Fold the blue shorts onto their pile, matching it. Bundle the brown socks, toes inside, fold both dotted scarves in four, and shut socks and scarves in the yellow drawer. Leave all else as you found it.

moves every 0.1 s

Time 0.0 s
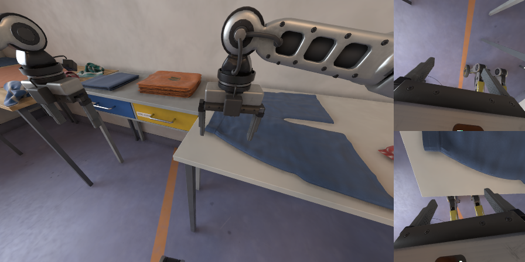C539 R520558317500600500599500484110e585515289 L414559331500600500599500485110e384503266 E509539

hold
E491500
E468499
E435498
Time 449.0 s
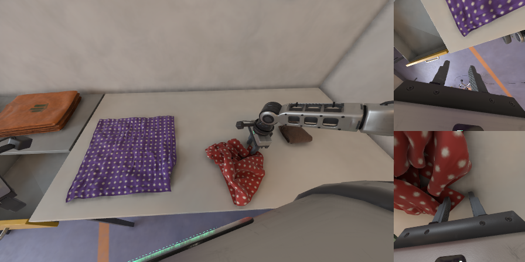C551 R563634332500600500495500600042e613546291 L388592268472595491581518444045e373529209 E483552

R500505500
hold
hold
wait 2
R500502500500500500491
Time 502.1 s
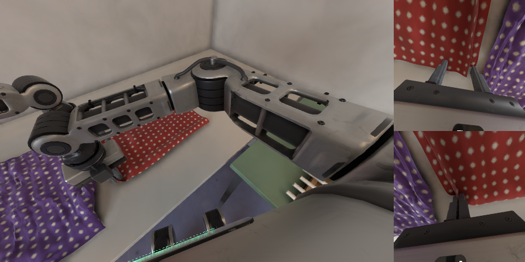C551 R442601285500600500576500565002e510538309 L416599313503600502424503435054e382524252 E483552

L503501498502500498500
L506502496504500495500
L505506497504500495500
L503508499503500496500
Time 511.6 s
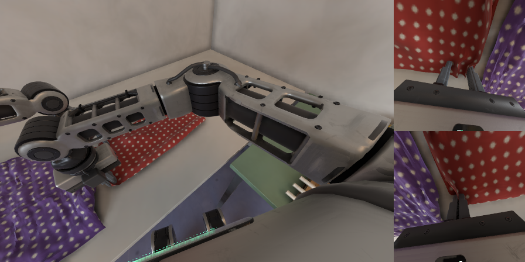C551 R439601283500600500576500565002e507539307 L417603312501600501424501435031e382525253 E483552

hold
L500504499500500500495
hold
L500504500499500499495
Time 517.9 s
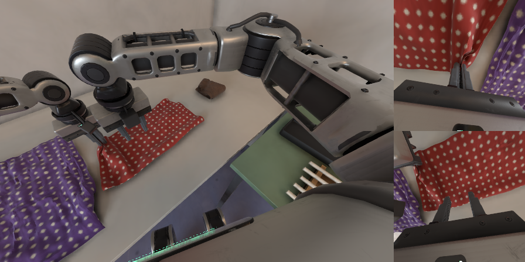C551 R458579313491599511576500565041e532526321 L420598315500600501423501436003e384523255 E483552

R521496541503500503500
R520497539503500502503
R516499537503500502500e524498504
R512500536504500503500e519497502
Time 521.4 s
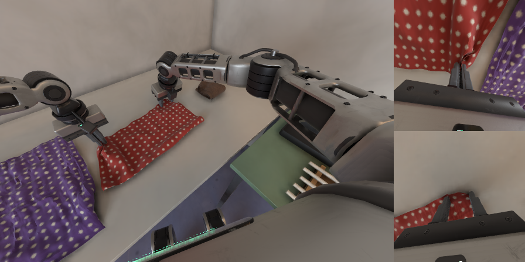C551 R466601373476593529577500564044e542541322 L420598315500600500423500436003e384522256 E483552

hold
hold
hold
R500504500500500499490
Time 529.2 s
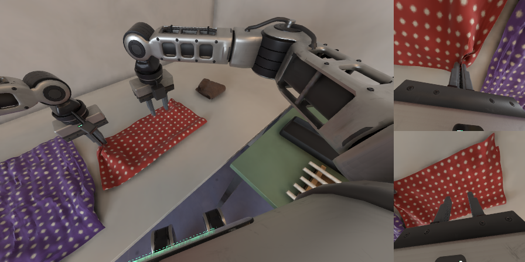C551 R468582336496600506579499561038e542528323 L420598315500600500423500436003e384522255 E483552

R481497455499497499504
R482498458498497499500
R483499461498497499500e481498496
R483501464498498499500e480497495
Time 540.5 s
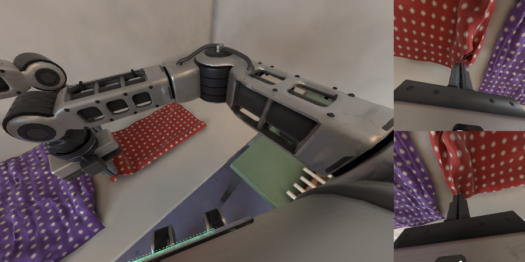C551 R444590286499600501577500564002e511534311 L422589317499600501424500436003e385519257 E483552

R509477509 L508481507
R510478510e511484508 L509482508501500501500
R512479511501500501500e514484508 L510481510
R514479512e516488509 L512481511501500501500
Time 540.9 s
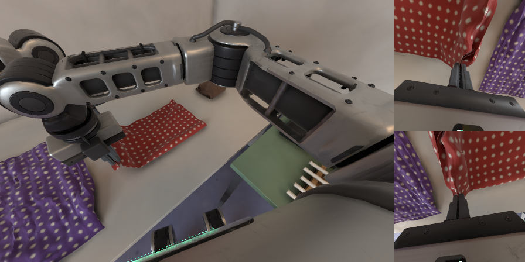C551 R449580291498600502577500564002e516527314 L427580321498600502423500436003e388515260 E483552

R515481513501500501500 L513481511501500501500
R515483514 L513483512502500501500
R516485515501500501500 L514485513
R517488515502500501500 L515488514501500501500e513490512
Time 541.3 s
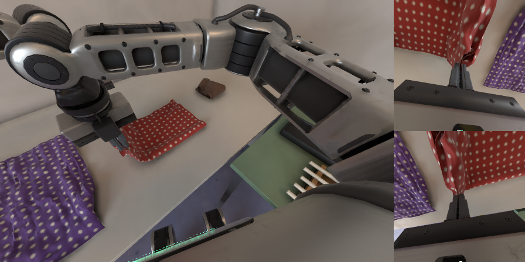C551 R456573297496600504576500564002e524523318 L432573326497600504423500436003e392512264 E483552

R517490516 L516490514502500501500
R517491516502500500500 L516492514503500501500
R518492517503500500500 L516493515
R519493517 L517493515502500500500
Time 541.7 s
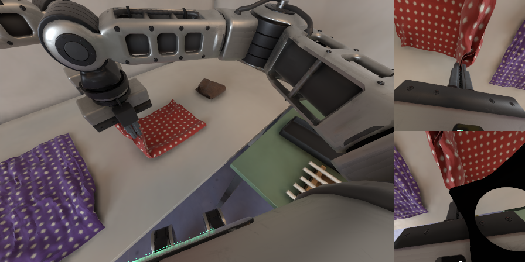C551 R463569304496600508576498564002e533521321 L439570333496600507423501436003e398510270 E483552

R520494517502500501500 L518495515503500500500
R518495516502500501500 L516496514503500501500
R515497514502500500500 L514497513
R511499510 L510499510501500500500
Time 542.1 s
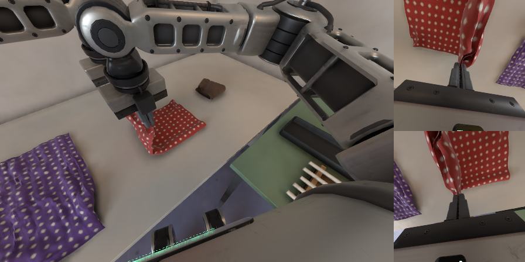C551 R470567310495599510576497564002e542521323 L446568338495599510424503436003e405509275 E483552

R508499507501500500500 L507500506501500500500
L503500503
R501500501 L501500501
hold
hold
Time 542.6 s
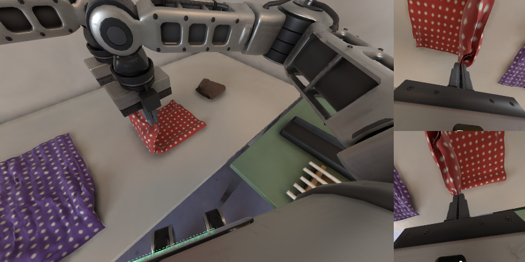C551 R472567312495599511576497564002e544521323 L447568340495599511424503436003e406509276 E483552

hold
R503501502 L503501502
R506502506501500500500 L506502505501500500500
R511504510 L510503509502500500500
R514505512502499500500 L513505512e514500509
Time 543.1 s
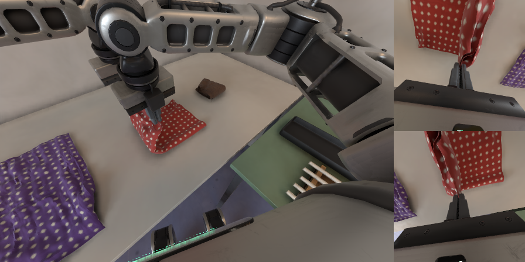C551 R474568314495599512576496564002e547521324 L450569342495599512423504436003e409510278 E483552

R517507515502500500500 L515507514502499500500
R518509515502500500500 L516508515503500500500
R517510515502500500500 L515510514503500500500
R516511515503500500500 L515511514
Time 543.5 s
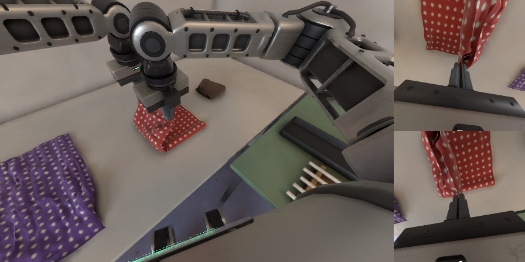C551 R481571319495599514576495565002e556524324 L456572347495599515424506436003e415512282 E483552

R516512514503500500500 L514511513502500500500
R515512513502500500500 L513512512503500500500
R514513512502500500500 L511512511
R513514511 L511514510502500500500
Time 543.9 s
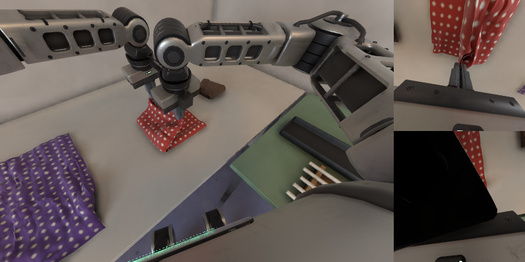C551 R488577326495598518576492564002e563527324 L462578353495598518424508436003e422516286 E483552

R513515511501500499500e513505499 L511515510
R512516511e512503499 L510516510
R512518510501500500500 L509517509501500500500
R511519510 L509519508
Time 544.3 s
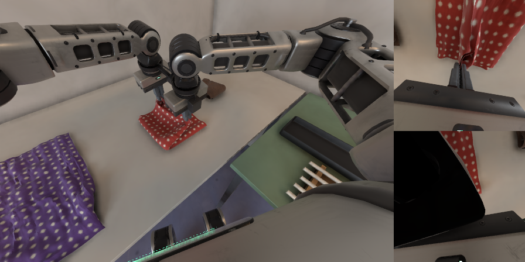C551 R493583330495598519576491564002e568529323 L466583357495598520424509436003e428520288 E483552

R510521509501500500500 L508520508e513509503
R510521508501500500500 L507521507501500499500
R508520506 L506518506
R506517505501500500500 L505516505501500500500
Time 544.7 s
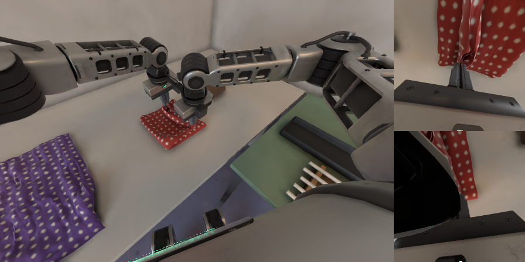C551 R497592334495598520576491564002e572533322 L469592360495598521424510436003e433525290 E483552

R505512504 L504512504
R503509503 L502509502
hold
R500501500
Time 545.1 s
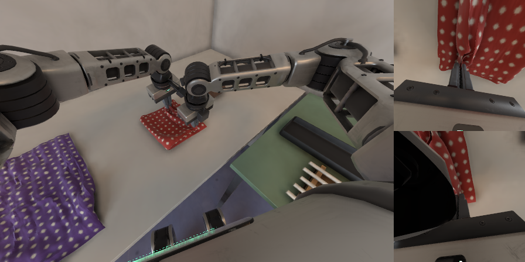C551 R499597335495598521576490564002e573535321 L471597361495598521424510436003e435528290 E483552

hold
hold
R502501499 L501501500
R504502497 L502502501
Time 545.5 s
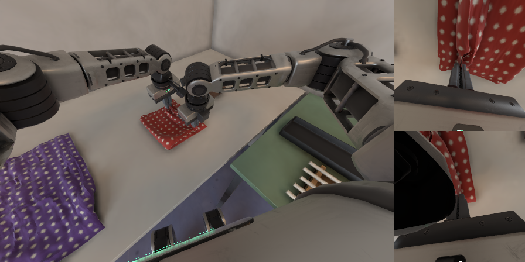C551 R500597335495598521576490564002e574535321 L471597361495598521424510436003e435528290 E483552

R505503496 L503503501
R504503496 L502503501
L501502500
hold
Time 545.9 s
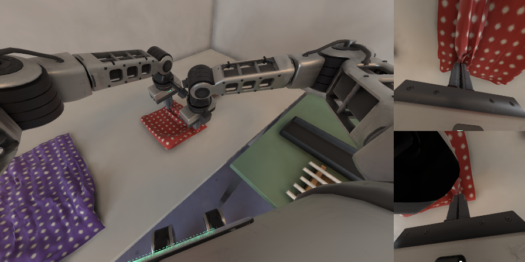C551 R501598334495598521576490564002e575536321 L472598362495598521424510436003e436529291 E483552

hold
hold
R502501501500500500514 L502500502500500500513
R504501503500500500528 L504500504500500500527
R505500504 L505500504
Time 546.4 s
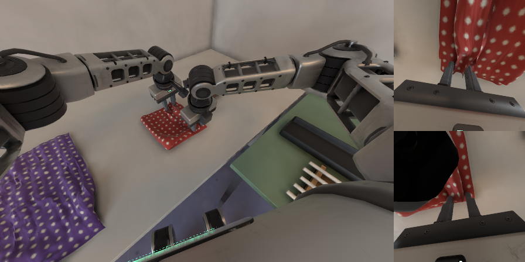C551 R502598334495598521576490564030e576536320 L472598362495598521424510436030e438529291 E483552

R504499503 L504500503
hold
hold
hold
hold
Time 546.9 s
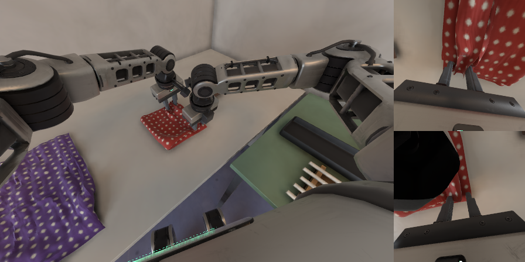C551 R503598335495598521576490564030e577535320 L473598363495598521424510436030e439530291 E483552

R501495501 L502495501
R501489502 L503489502
R499482500 L501483501
R496479497499500500500 L498480498500500501500
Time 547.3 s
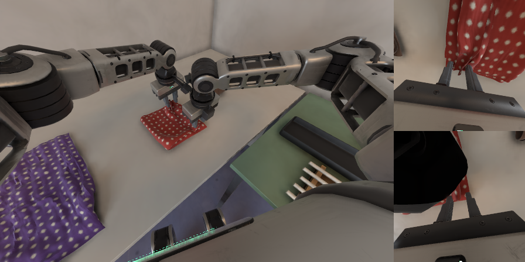C551 R503594335495598521576490564030e577534320 L474594364495598521424510436030e440528291 E483552

R490480493 L494480494
R486483490499500501500 L492482491499500501500
R486489490 L491488490
R488493492 L494492491e489489498
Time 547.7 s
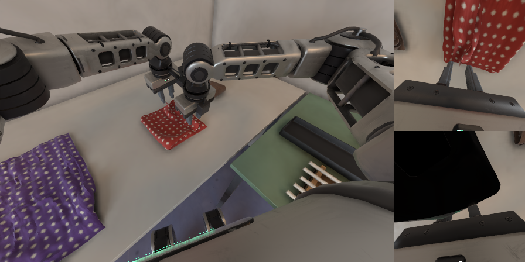C551 R498587332494598520576492564030e573531322 L471587360494598521424509436030e434523290 E483552

R493497496 L496496495
hold
R500500500
hold
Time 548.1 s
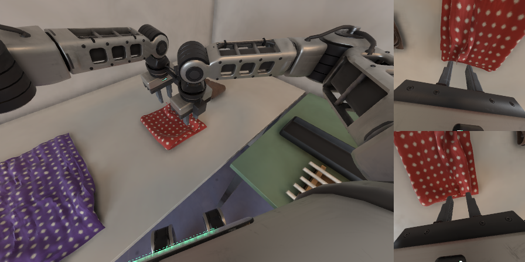C551 R496586331494598520576492564030e571531322 L470586359494598521424509436030e432521290 E483552

R499500499500500500496 L500500500500500500496
R495501498 L496501497
R490503496501500499492e487496503 L492503494501500499492
R484505494503500497500e478496505 L486505491502500497500
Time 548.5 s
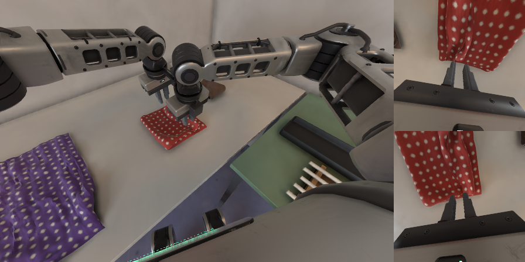C551 R493586329495598521576490564018e569529323 L468586357495598521424510436018e429520289 E483552

R479507493503500496491e471501505 L483507488503500496491e469497490
R480509493503500496500 L484509488504500495500e469497489
R484511494504500496500 L487511490504500495500e473503490
R491516496505499495500 L493516493504500495500e481509493
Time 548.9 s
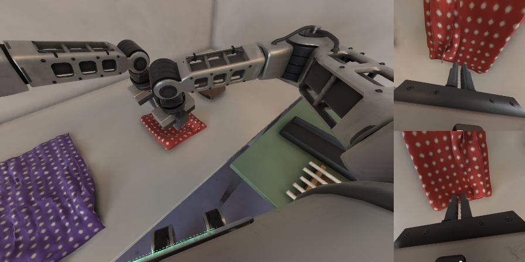C551 R485591327501596526575481563008e557531324 L461591353502596527425519437008e417521284 E483552

R496517499505499495492 L498517498505500496492
R500519500505500496500 L500520499505500496500
R501519501505500497500 L501520501505499496500
R502514502504499497500 L502514502504499497500
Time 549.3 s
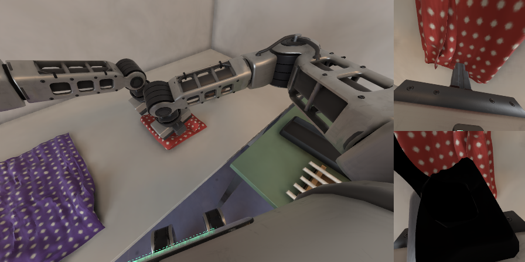C551 R485599327507594534573472562000e551534324 L462599352507594534427528438000e412525282 E483552

R504506503503500498500 L504506503503500498500
R508501506503500500500 L507501506503500499500
R512500510 L512500510502499500500
R516500514502499500500 L517500514
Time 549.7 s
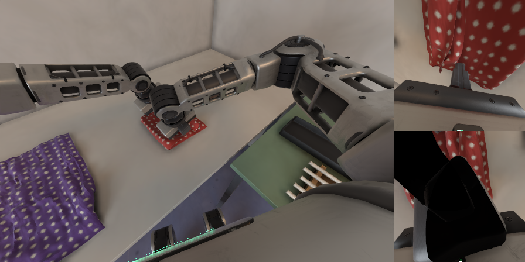C551 R489599330508593537573470562000e553534324 L466600356508592537428531438000e414527284 E483552

R519500517502499500500 L519500516502500501500
R521500518502499500500 L521500518
R522499518502500501500 L522500519502499500500
R522499518502500501500e523495497 L521500518502499500500
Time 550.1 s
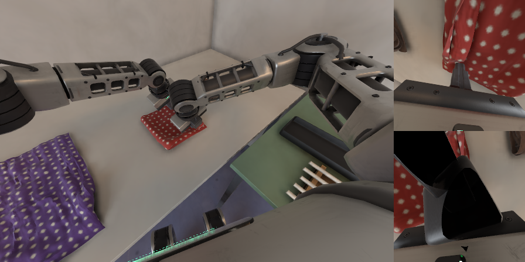C551 R498599338507591540572468561000e563533323 L475600364507592540428532439000e425530288 E483552

R520500517502499500500e521494497 L520499516503499501500
R520500517503499499500e519497496 L520499516503499500500
R520500517503499499500e517498496 L520500517504499499500
R518500515504499499500e517498496 L518499516504499499500
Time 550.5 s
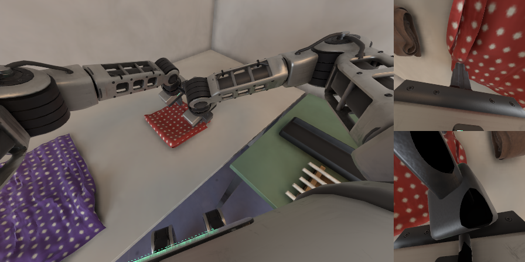C551 R506600344507590543571465561000e572532322 L482600370507590543429535439000e436533290 E483551

R514499511504499499500e512498497 L514499512504499499500
R510491507 L510490507
R506483503 L506484502501500500500
R504477500 L503476500
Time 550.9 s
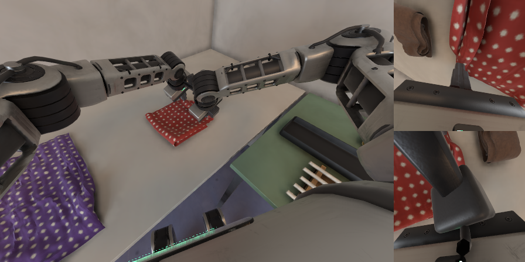C551 R511594348507588546570463560000e577530321 L487595373507588547429537440000e441532291 E483552

R503476497498500501510 L502475498499501501510
R499478494496501502509 L498478495496501502509
R494481491494501503514 L494481491494501503511e499484500
R489484486493501504500 L487484486493500504500
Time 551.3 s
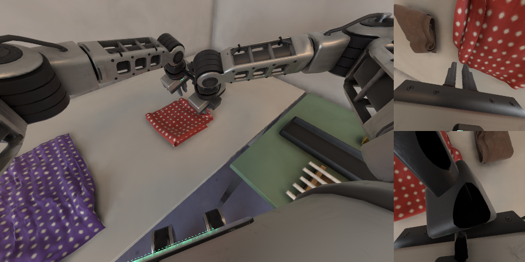C551 R510586344504591540572469562014e579526320 L486586370504591541427531439014e440526291 E483552

R487486483493501504504 L483485483493501504504
R485489482494501503500 L483488482494501503500
R485491484495501503500 L483491483495501503500
R488494487496501502500 L486495487496500503500
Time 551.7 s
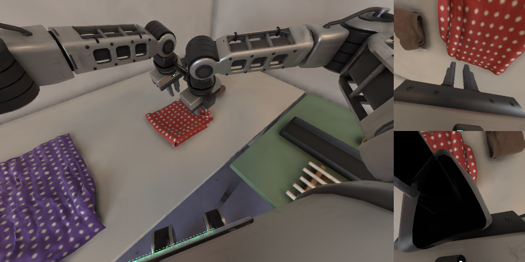C551 R503581337500595533575478563018e576524321 L478581363500594534425522437018e433521290 E483552

R492496491497500501500 L490497491497500502500
R496499495 L496498495
R498500498500500501503 L498499498499500500503
R500500500 L500500500
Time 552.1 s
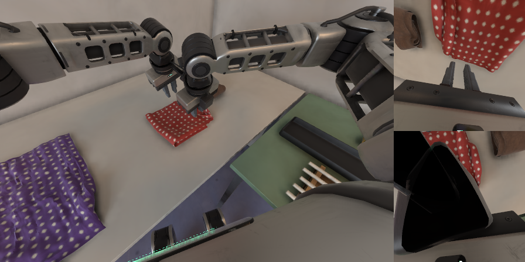C551 R502581335499595531575480563021e574524321 L476580361499595531425520437021e431520289 E483552

hold
hold
hold
R498501505 L495500497499500500500
R496501511499500501504 L490500493498500500504
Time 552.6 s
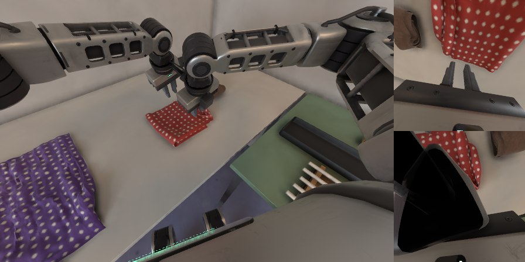C551 R502581336499595531575480563021e574524321 L476580361499595531425520437021e430520289 E483552

R494501517498500502500 L483499488497500500500e483493494
R493501523498500502503e496499501 L477499484496501500503
R491502527498500503500e495499501 L472499481495501501500
R489502530497500503504 L470498480494500501504
